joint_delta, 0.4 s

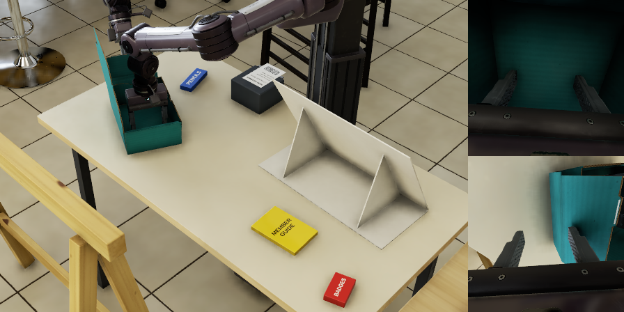R joints 78 52 -98 89 -51 21 128, 510 -155 87, 0 58 -82, -1 82 58, 61. L joints 80 17 -107 76 -68 -4 60, 500 66 15, 0 0 -100, 100 1 0, 80. Torso joints 739. Base. Camera 748 1657 1240, -23 -73 -65, -95 30 0

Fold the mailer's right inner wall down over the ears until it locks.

R456494539555574424556501 L492497494491508497497499 B500500500
